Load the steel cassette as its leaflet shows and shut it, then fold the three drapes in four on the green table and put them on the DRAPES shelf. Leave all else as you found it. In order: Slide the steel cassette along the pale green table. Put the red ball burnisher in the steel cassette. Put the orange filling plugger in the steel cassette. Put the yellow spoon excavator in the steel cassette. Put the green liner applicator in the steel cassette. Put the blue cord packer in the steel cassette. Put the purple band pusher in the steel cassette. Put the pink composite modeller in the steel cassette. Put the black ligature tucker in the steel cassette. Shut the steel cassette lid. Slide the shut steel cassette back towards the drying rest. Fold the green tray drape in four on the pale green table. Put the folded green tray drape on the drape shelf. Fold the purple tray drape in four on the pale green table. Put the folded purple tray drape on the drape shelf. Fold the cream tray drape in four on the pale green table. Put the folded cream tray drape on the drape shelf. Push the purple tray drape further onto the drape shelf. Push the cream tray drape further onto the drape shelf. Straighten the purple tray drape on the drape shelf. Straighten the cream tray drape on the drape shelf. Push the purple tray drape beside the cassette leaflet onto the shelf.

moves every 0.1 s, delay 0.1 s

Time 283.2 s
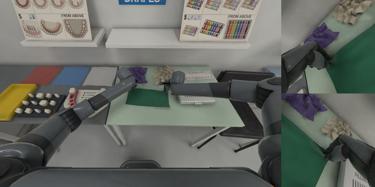C552 R547650375499599486503514599000t515540624i524552625m506548625r486543556e600559295 L481650381499599486485486402000t515461625i524448625m506447626r486457556e424597291 E500552

hold
hold
hold
hold
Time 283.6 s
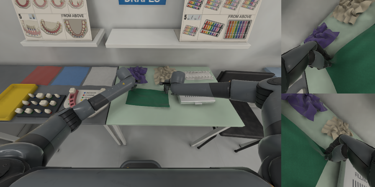C552 R547650375499599486503514599000t515540624i524552625m506548625r486543556e600559295 L481650381499599486485486402000t515461625i524448625m506447626r486457556e424597291 E500552

R500501502 L500501501
R501503504e496499504 L499503502
R501504504 L499504502
R500503504 L499504502
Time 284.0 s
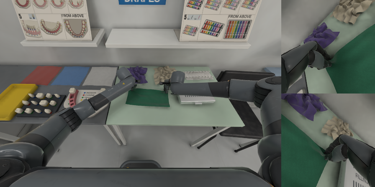C552 R547651377499599486503514599000t515540624i524552625m506548625r486543556e599559296 L481651382499599486485486402000t515461625i524448625m506447626r486457556e424597292 E500552

L500502501
hold
hold
hold
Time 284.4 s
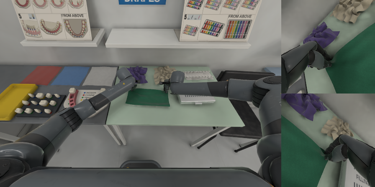C552 R547651377499599486503514599000t515540624i524552625m506548625r486543556e599559297 L481652382499599486485486402000t515461625i524448625m506447626r486457556e425597292 E500552

R500500501t503520493i499489496m500492495r500499501 L499500502t504481493i499510496m500509495r500501501
R500500502t503514496i499492498m500496497r500498504 L499500503t503486495i499507497m500506496r500502504
R500500504t502501498i500502499m500506499r500498507 L500499505t502499498i501495500m500498498r500502507
R500499505t502502499i500500499m500503499r500500507 L501499505t502499499i500499499m500500499r500502509
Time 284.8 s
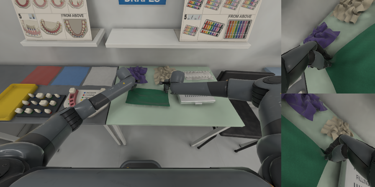C552 R547652378499599486503514599000t515540625i524552626m506549625r487542558e599559297 L480652383499599486484486402000t515461624i524448625m506447625r487458558e425596292 E500552

R500497506t502496499i501506499m500508499r500500506 L501498506t502505500i501493499m500494500
R501496507t501498500i500503499m500504500r500499504 L500496507t502504500i500496499m500496500
R501493507t501492499i501508498m500508500 L500493507t501509500i501491500m500492500
R500489507t500497500i500503500m500503501 L501489506t500503500i500497500m500498500r500500501
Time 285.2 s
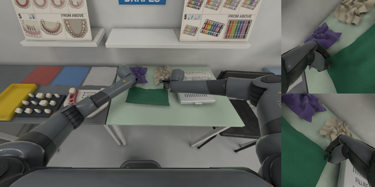C552 R547651380499599486503514599003t517537624i524557624m506557624r487541566e597559298 L481650386499599486485486402006t517464624i525442624m506442624r487460566e427595294 E500552

R500482505t500493500i501507500m500507500 L500483504t499506500i501494500m500494500
R501477502t499496500i500503501m500504500 L500477503t500503500i500498500m500497500
R500474499t500491500i501508500m500508500 L499474499t500508500i501492500m500492500
R499475497t500488500i501511500m500512500 L500474496t500512500i501489500m500488500
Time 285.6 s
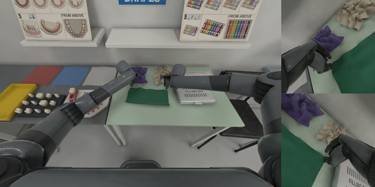C552 R547642382499599486503514599016t517531623i525563624m506563624r487540566e598556298 L481643388499599486484486402017t517470624i525436624m506436624r487460567e427593296 E500552

R500484497t500489500i501511500m500511500 L499483497
R500494499
hold
hold
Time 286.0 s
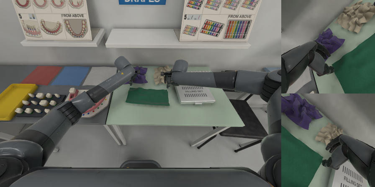C552 R547636381499599486503514599039t517519623i526575624m506575624r487540566e600552297 L481637387499599486485486402039t517481624i526426624m506425624r487460567e425592296 E500552

R499499499500498500500e500496500 L501500499500502500500
R498498498500496501500e500496501 L501500497500505500500
R497498497501493501500e502497499 L500501496500508499500
R496499496501491501500t500499500 L500502495501510499500
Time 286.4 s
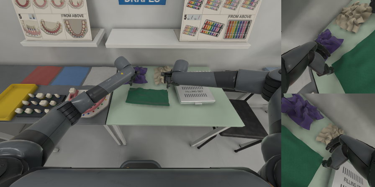C552 R547636381499599486499514599040t517519623i526575624m506575624r487540566e600551297 L481637386498599486480486403040t517482623i526426624m506425624r487460567e424592296 E500552

R494498496501489501500 L500502494501512499500
R494497495501488501500 L500503493501515498500
R494496495501487501500 L500501493501516498500
R493496494501486501500m500501500 L500501492501516498500t500499500i500499500
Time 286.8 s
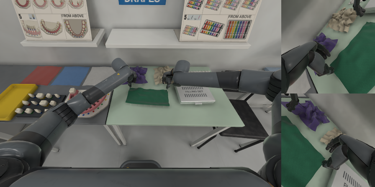C552 R544636379500599488482512598040t517518623i526575624m506575624r487540566e601550295 L481638384498599488460488409040t517482623i526426624m506425624r487460567e421592294 E500552

R493497494501486501500 L501502492501516498500i500500501m500501500
R494497495501487501500 L500502493501516498500
R493497495501487501500 L500502492501516498500i500501500
R493497495501486501500t500499500i500501500 L500502492501516499500t500499500
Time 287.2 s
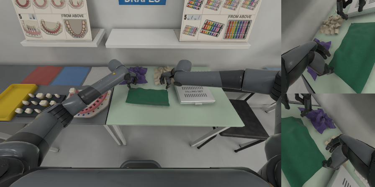C552 R541634377502599490461510592041t517518623i526575624m506576625r487540566e603549294 L481639381497600491439491421039t517481623i526425625m506426624r487460567e417592293 E500552

R493497494501486501500 L500502492501516499500
R493496495501486501500 L501501493501516498500
R494496495501487502500e499493500 L500502493501516498500
R494497495501487502500e499493501 L500502493501516498500e495494502
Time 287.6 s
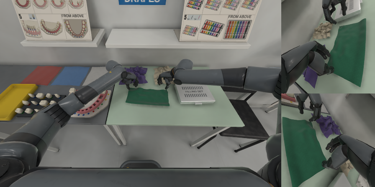C552 R538633375502600492443508582042t516517623i526576624m506576625r487540566e603547294 L481640377497600493421494439038t517480624i526426625m506426624r487460567e415591293 E500552

R494497495501487501500e499496501 L500502492501516498500
R493497495502486501500e499497501 L500502492501516499500e498495500
R494497494501486501500 L500502492501516499500e500499502
R494497494501486501500t500499500i500501500m500501500 L500502493501516498500
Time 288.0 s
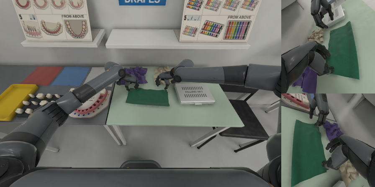C552 R536632372502600495427505568042t516517623i526576624m506576625r487540566e602545295 L482642374498600496409496460038t517480624i526426625m506426624r487460567e413589293 E500552

R493496495501487501500 L500501493501516498500i500501500m500501500
R493497495501487501500 L500502493501516499500
R493497495501486501500 L500502492501516499500
R494497494501486501500 L500502492501516498500i500499500m500499500
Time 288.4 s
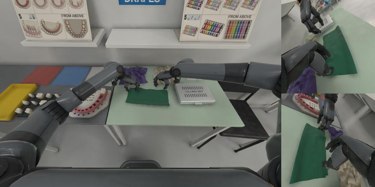C552 R533630370501600497414502552044t516517623i526577624m506577625r487540566e602546295 L482642371500600498401499483037t517480624i526427624m506427624r487460567e414588294 E500552

R494497494501486501500 L501503492501516498500i500500501m500500501
R493497495501487501500 L500506492500516499500i500501500
R494498496501489500500 L500512493500511500500i500501500m500501500
R496498497501490500500 L500517495500506500500
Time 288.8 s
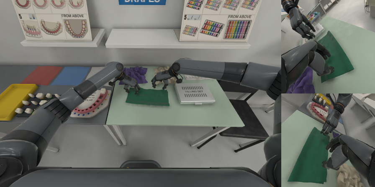C552 R530629368500600499406500533044t516517623i526577624m506577625r487540566e602548295 L482644368501600499400501507037t517480624i526427625m506426625r487460567e416588296 E500552

R497498497500492501500 L500516496
R497498498500495501500 L500511497
L499507498
hold
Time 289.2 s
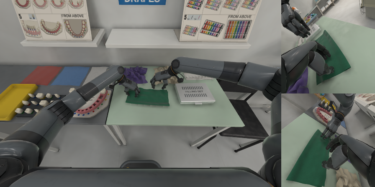C552 R528628367499600500403499524044t516517623i526577624m506577625r487540566e601550296 L482650366501600499401501510036t517480624i526427625m506427624r487460567e418589295 E500552

L500500500
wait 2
R500500499
L500502500
L500506500
L500508500
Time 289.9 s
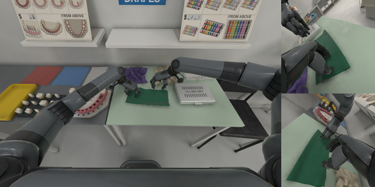C552 R528628367499600500403499524044t516517623i526577624m506577625r487540566e601550296 L482651366501600499400501510036t517480624i526427625m506427624r487460567e418590295 E500552

L500506500
L500504500
L500503500
L500503500
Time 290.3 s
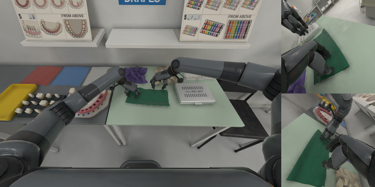C552 R528628367499600500403499524044t516517623i526577624m506577625r487540566e601550296 L482654366501600499400501510036t517480624i526427625m506427624r487460567e419590295 E500552

L500503500
L500504500
L500504499
L500504499
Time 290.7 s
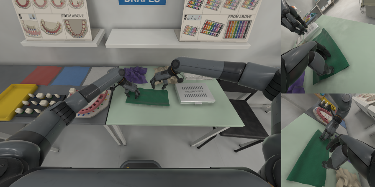C552 R528628367499600500403499524044t516517623i526577624m506577625r487540566e601550296 L482655366501600499400501510036t517480623i526427625m506427624r487460567e420591295 E500552

Lt500499500
hold
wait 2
L500503500500500501500
Li500501500
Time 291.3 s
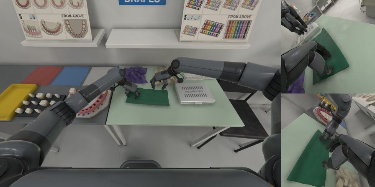C552 R528628367499600500403499524044t516517623i526577624m506577625r487540566e601550296 L482655367501600499400501510037t516480623i526427625m506427624r487460567e420591295 E500552

R500500501 L501503499t501494499i500503499m500503499r500500499
L502504499t501488498i500506499m500506499r500500497
L503504499t501484497i499508499m500507498
L503503499t501487497r500500497
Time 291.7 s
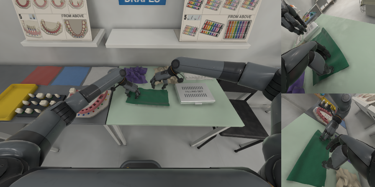C552 R528628367499600500403499524044t516517623i526577624m506577625r487540566e601550296 L483655366500600500400500510030t517476623i526430624m506430624r487460566e420591295 E500552

L503503499t501491498i500506499m500505499r500500497
L503503500t501494499i500505499m500505500r500500497
L502503500r500500497
L502503500t500496500i500504500m500503500r500500497
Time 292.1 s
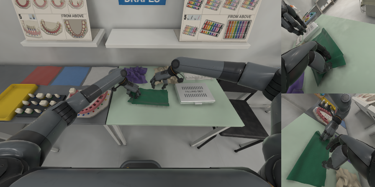C552 R528628367499600500403499524044t516517623i526577624m506577625r487540566e601550296 L484655366500600499400500510010t518463620i525437623m506437622r487460562e421591295 E500552

L502503499t500495499i500504499m500503499
L501504499t500495499i500504500m500503499r500499497
Lt500495499i500504500m500504500
Lt501495499m500503500
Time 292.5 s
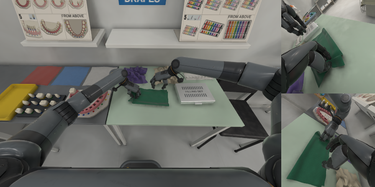C552 R528628367499600500403499524044t516517623i526577624m506577625r487540566e601550296 L485656366500600500400500510005t518461621i525440623m506440622r487459559e421591296 E500552

Lt501494498i500504499m500504499r500499499
Lt501493498i500505499m500504499
Lr500499499
hold
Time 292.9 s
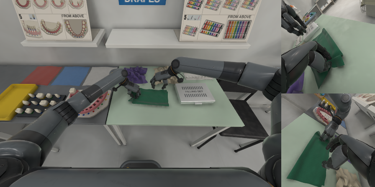C552 R528628367499600500403499524044t516517623i526577624m506577625r487540566e601550296 L485655366500600500400501510002t518461621i525442623m506443623r487458557e421591296 E500552

Lt501492498i500505499m500504499
L500500501500500500500
L500500500i500506499
L500500500t501492498m500503499
L500496499i500506498m500503499
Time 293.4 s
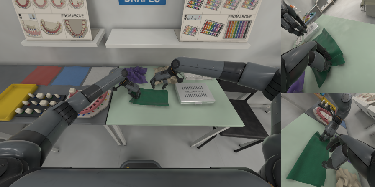C552 R528628367499600500403499524044t516517623i526577624m506577625r487540566e601550296 L485655366501600500400501510000t518459621i524443624m506445622r486458556e421591295 E500552

L501491499
L502486499t501492497i499507498m500504499
L503482500
L505481500
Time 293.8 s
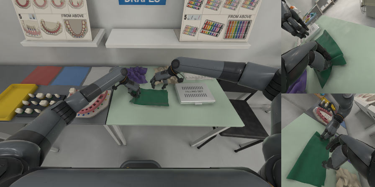C552 R528628367499600500403499524044t516517623i526577624m506577625r487540566e601550296 L486651366500600500400500510000t518458621i524443624m506446623r486458556e420590295 E500552

L506481501t501491497
L507481501
L508482500
L509483500i499508497m500504498
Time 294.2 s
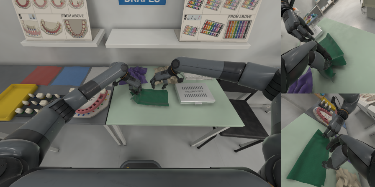C552 R528628367499600500403499524044t516517623i526577624m506577625r487540566e601550296 L489642366500600500400501510000t518459622i524443624m506446623r486458556e419588297 E500552

L509483500t501490496
L509484500
L507487500
L505491500
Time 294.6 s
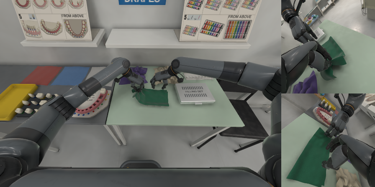C552 R528628367499600500403499524044t516517623i526577624m506577625r487540566e601550296 L492635366501600500400501510000t518458622i524443624m506446623r486458556e420586298 E500552

L504493501
L503495501
L501498500
hold
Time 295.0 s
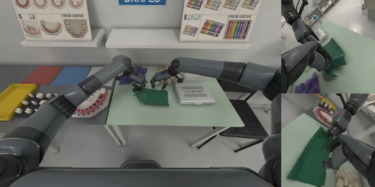C552 R528628367499600500403499524044t516517623i526577624m506577625r487540566e601550296 L494633366501600500400501510000t518458622i524443624m506446623r486458556e421585299 E500552

L499500500500500501500
hold
hold
hold
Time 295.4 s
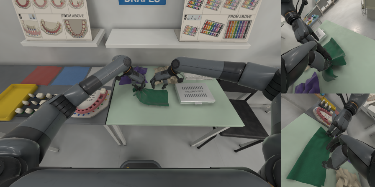C552 R528628367499600500403499524044t516517623i526577624m506577625r487540566e601550296 L494633366500600500400500510000t518458622i524443624m506446623r486458556e421585299 E500552

hold
hold
L500503499
L501507499
L501510498
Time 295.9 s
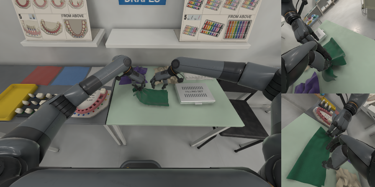C552 R528628367499600500403499524044t516517623i526577624m506577625r487540566e601550296 L494633366500600500400500510000t518458622i524443624m506446623r486458556e421585299 E500552

L501512497
L501515494500499500500
L502516490500498500500
L502512484500496499500
